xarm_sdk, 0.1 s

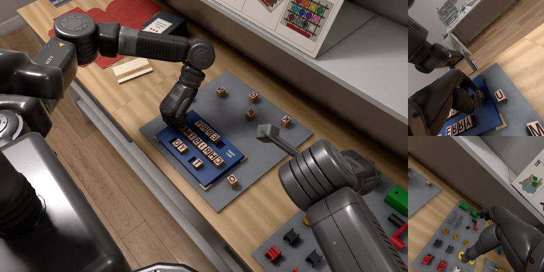R 434 -211 1032, 0 0 -100, 100 0 0, 96, tips 15 -12 123, 21 106 124, 4 106 125, -13 107 122, -28 104 102. L 405 274 828, -1 0 -100, 100 3 -1, 6, tips 15 -32 124, 15 -62 126, 7 -45 63, -10 -42 56, -22 -41 51. Base. Camera 115 -338 1612, 32 52 -79, 77 -63 -11
right.set_servo_cartesian([433.7, -211.1, 1031.8, -179.9, 0.0, 90.0])
right.set_gripper_position(850)
right.move_thumb(15.0, -12.0, 123.1)
right.move_index(21.1, 105.6, 124.2)
right.move_middle(4.0, 106.3, 125.3)
right.move_ring(-12.5, 106.7, 121.6)
right.move_little(-28.1, 104.4, 102.2)
left.set_servo_cartesian([405.2, 274.2, 828.1, -179.3, -0.2, 91.5])
left.set_gripper_position(57)
left.move_thumb(14.6, -31.9, 124.0)
left.move_index(15.3, -61.8, 125.5)
left.move_middle(6.7, -44.9, 63.2)
left.move_ring(-9.8, -42.5, 56.2)
left.move_little(-21.5, -41.5, 50.9)
base.move(0.0, 0.0, 0.0)

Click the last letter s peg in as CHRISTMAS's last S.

right.set_servo_cartesian([434.0, -210.8, 1031.7, -179.8, 0.0, 90.0])
left.set_servo_cartesian([404.0, 274.0, 818.8, -179.1, -0.2, 91.4])
left.set_gripper_position(0)
left.move_thumb(19.8, -68.4, 105.5)
left.move_index(23.2, -25.2, 105.8)
left.move_middle(5.9, -44.9, 63.6)
left.move_ring(-10.0, -42.6, 56.7)
left.move_little(-21.1, -41.5, 50.7)
